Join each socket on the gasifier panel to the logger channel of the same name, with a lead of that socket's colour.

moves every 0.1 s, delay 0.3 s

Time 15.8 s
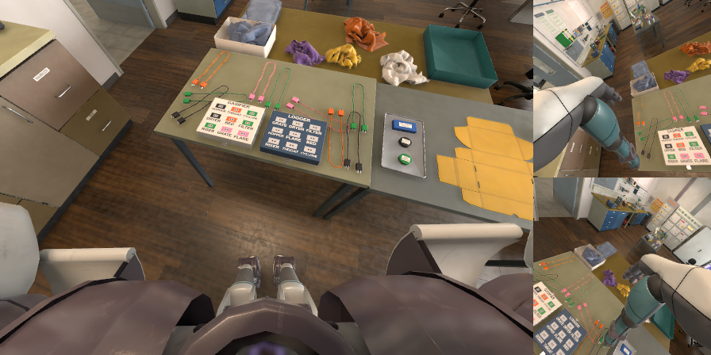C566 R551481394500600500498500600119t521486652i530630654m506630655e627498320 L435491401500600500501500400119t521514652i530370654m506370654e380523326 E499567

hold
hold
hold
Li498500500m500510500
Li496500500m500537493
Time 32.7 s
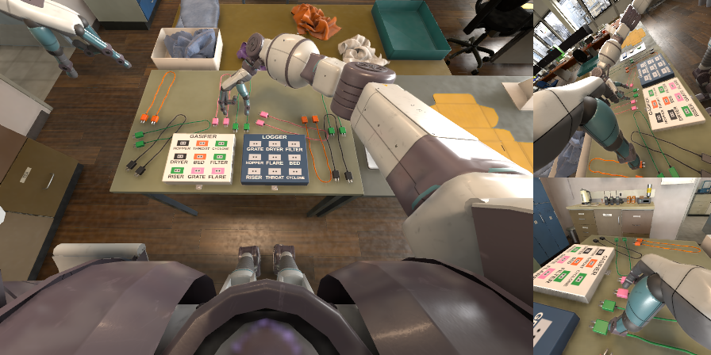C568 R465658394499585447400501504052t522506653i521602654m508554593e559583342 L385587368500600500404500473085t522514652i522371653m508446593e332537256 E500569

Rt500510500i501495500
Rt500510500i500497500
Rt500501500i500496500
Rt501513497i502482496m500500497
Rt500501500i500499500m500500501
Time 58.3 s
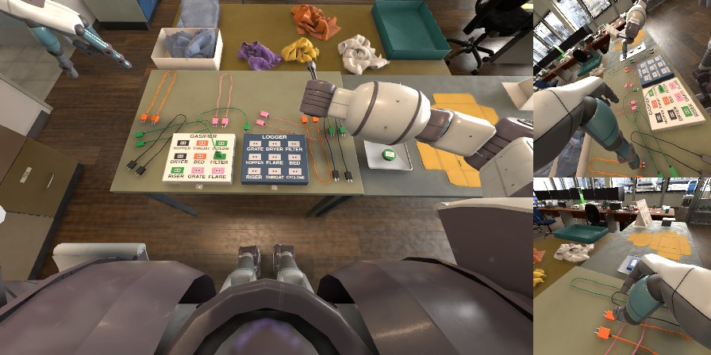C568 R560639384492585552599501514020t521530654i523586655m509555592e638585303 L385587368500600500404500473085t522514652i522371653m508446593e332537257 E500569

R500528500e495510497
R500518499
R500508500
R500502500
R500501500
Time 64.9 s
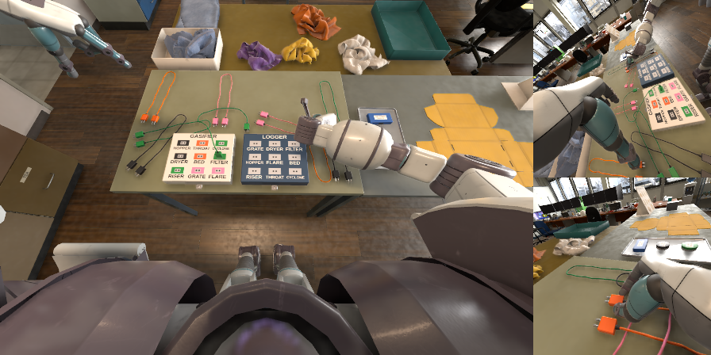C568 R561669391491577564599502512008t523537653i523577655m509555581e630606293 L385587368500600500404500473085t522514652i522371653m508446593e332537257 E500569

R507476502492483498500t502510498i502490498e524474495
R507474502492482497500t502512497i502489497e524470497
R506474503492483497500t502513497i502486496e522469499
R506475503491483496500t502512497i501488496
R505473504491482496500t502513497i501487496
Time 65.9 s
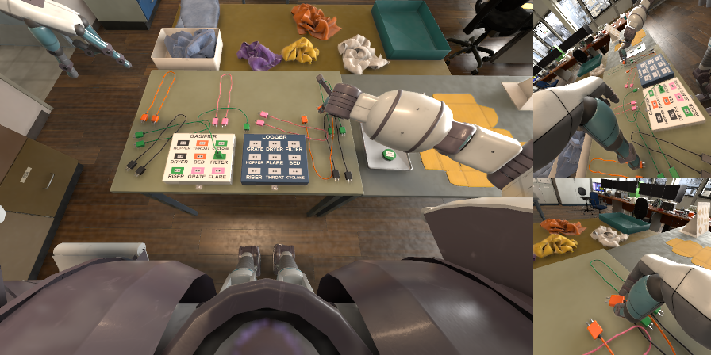C568 R565649393475592531580501560009t522537653i523577655m509556578e648585290 L385587368500600500404500473085t522514652i522371653m508446593e332537257 E500569

R496479495494483493500t502512497i502488497e507480504
R493483491494483493500t502511497i502490497e504484503
R491486489495483493500t502513497i502488497
R489491487496483492500t501511497i501489497
R488496485496483492500t501509498i501491498
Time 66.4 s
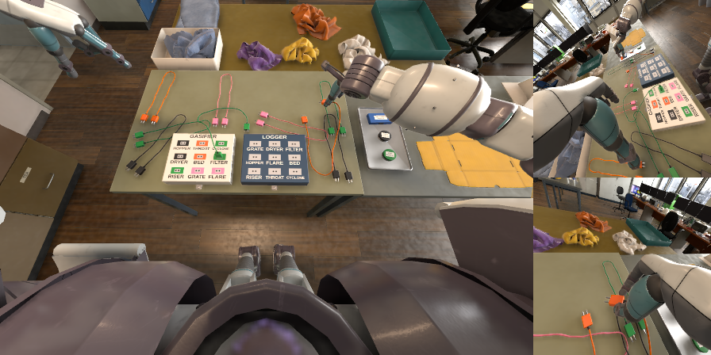C568 R565636391480597512557501582009t522537654i523577655m509556578e652573291 L385587367500600500404500473085t522514652i522371653m508446593e332537256 E500569

R487496486497483492500t501507498i501492498
R487497486497483492500t501508498i501491497
R486498485498483492500t501507498
R486498484498483492500t501508498i501492498
R485498484499483491500e498494507
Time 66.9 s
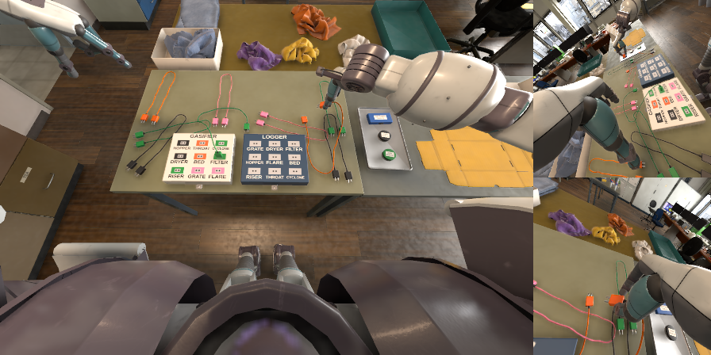C568 R560632384492600502531501595009t523538653i523578655m509556578e653569293 L385587368500600500404500473085t522514652i522371653m508446593e332537257 E500569

R485498484500483491500
R485498484500483491500
R486499484500484492500
R491499491500490495500
hold
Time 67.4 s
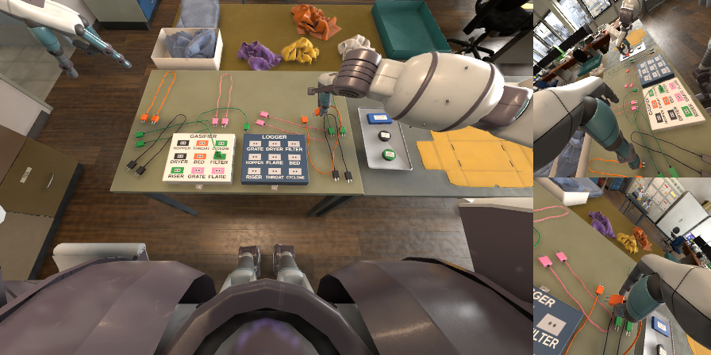C568 R552630375510599500495501600009t523537653i523578655m509556578e651567296 L385587368500600500404500473085t522514652i522371653m508446593e332537257 E500569

R500500500
hold
R499500499
R494499495501494498500
R488499489502487494500
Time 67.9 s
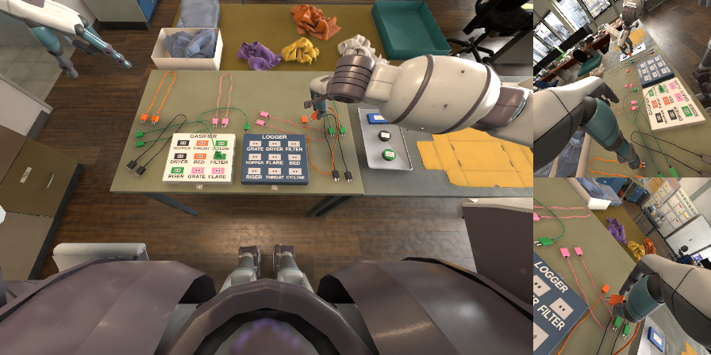C568 R549630371518598502480501598009t523537653i523578655m509556578e651567298 L385587368500600500404500473085t522514652i522371653m508446593e332537257 E500569

R484499486503483492500
R483499485503483491500e495498508
R483500486503483492500e495497508
R483499486504483492500
R484500485504483493500
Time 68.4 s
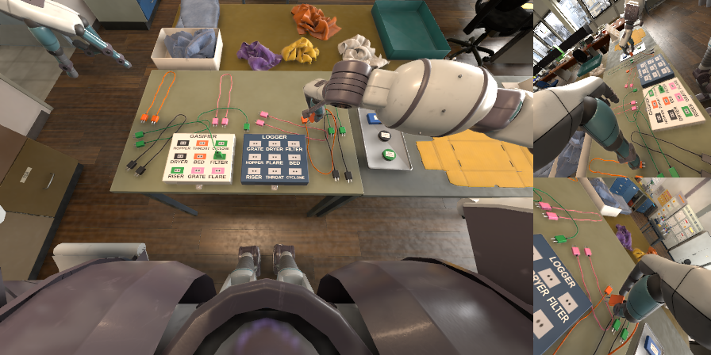C568 R545630367524597509465501594009t523537653i523578655m509556578e650567299 L385587368500600500404500473085t522514652i522371653m508446593e332537257 E500569

R484500484505483493500
R485500483506483493500
R486501481506483494500
R487503481506483495500
R488506481506483495500e502501497
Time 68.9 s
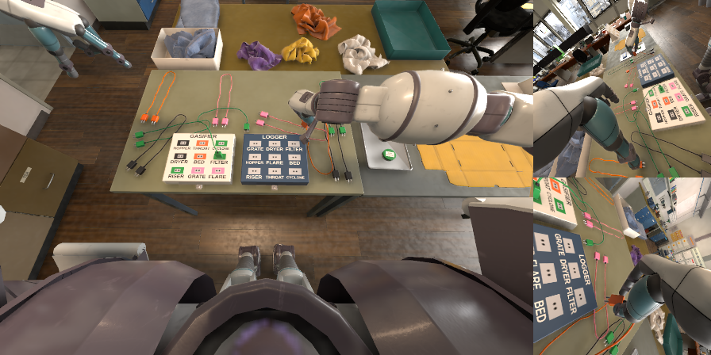C568 R537629361533591524440501580009t523537653i523578655m509556578e647567302 L385587368500600500404500473085t522514652i522371653m508446593e332537257 E500569

R490512482507483495500e503503495
R492517486507483496500
R496522487507483496500
R499523488508482497500t501509498i501490497
R502524485509482498500t501511498i502489497
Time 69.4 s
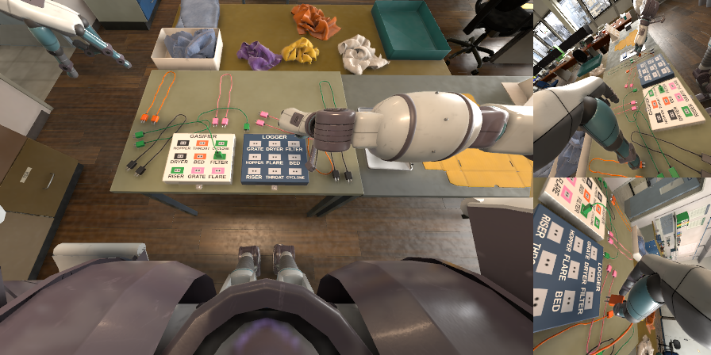C568 R530631351532583546417501556009t523537653i523578655m509556578e648569301 L385587368500600500404500473085t522514652i522371653m508446593e332537257 E500569

R504524482509483498500t501513497i502487496
R505522481508483498500t501514496i502486496
R505519482508483499500t501516496i502485496e514496475
R505514485507485500500i502484495
R504510489506489500500
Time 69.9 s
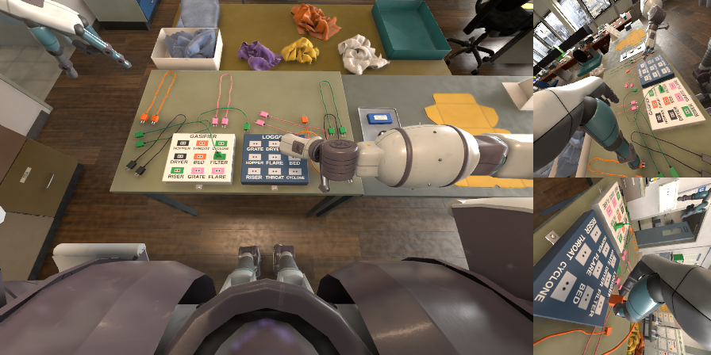C568 R528642344519572566404501527009t523537654i524577655m509556578e654572289 L385587368500600500404500473085t522514652i522371653m508446593e332537256 E500569

R502505494503493500500t501514496i502485495
R501502498t501510497i502490497
R500501501500499500500t501507498i501492498
R500501500
hold
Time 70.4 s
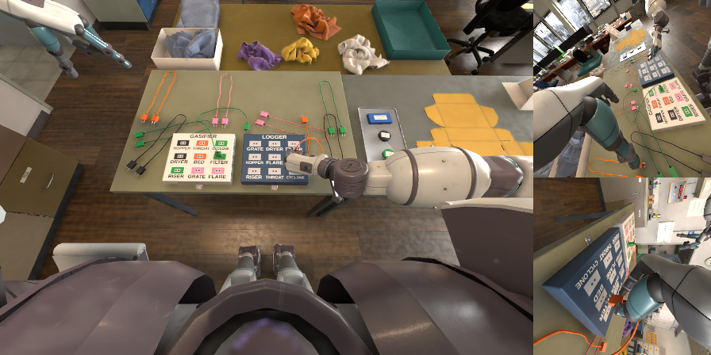C568 R529650337501562578400501501009t523538654i523577655m509556578e659571279 L385587368500600500404500473085t522514652i522371653m508446593e332537257 E500569

hold
hold
hold
hold
hold
hold
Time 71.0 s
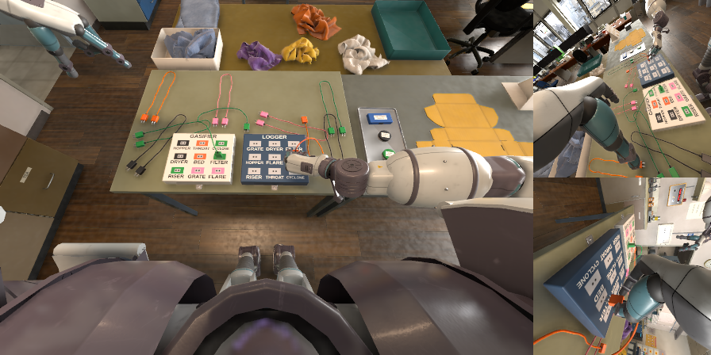C568 R530650337500562578400501499009t523537653i523578655m509556578e660571279 L385587368500600500404500473085t522514652i522371653m508446593e332537257 E500569

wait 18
R502501500500500501500t500509498i501491497
R504503500500500502500
R503504500
R501504500i501491498
R500503501
R500503500
R499502500
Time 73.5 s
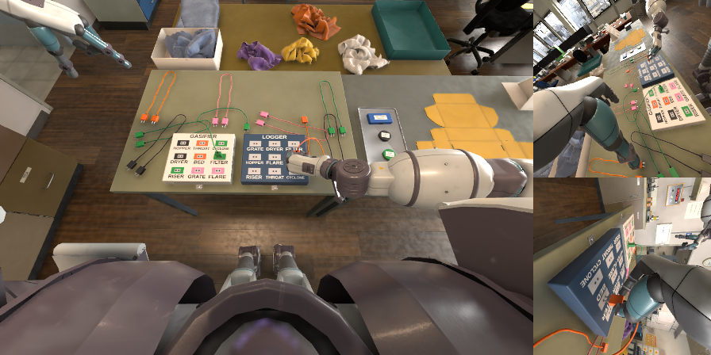C568 R531651337499562578400499500009t523537654i523577655m509556578e660571277 L385587368500600500404500473085t522514652i522371653m508446593e332537257 E500569

hold
hold
hold
R501501500
R501502500
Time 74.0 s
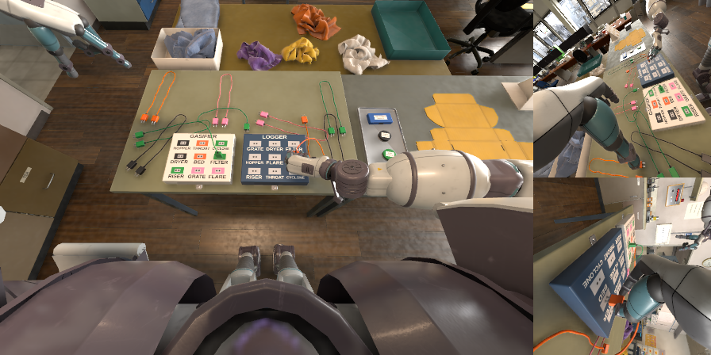C568 R530652337499562578400499499009t522537653i523578655m509556578e660571277 L385587368500600500404500473085t522514652i522371653m508446593e332537257 E500569

Rt501509498i501490497
R500502501500501501500t501511497i502488496
R501504501t501513497i502486496
R501506501500501502500t502515496i503485495
R501506502t503517496i503483495
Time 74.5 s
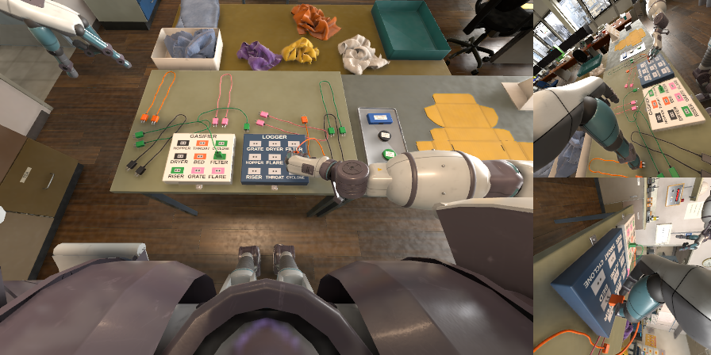C568 R531653337499562578400499499009t523537653i523578655m509556578e660572277 L385587368500600500404500473085t522514652i522371653m508446593e332537257 E500569

R501507502500501501500t503518495i503481494
R501507502500501501500
R501507502500501502500
hold
R502506502
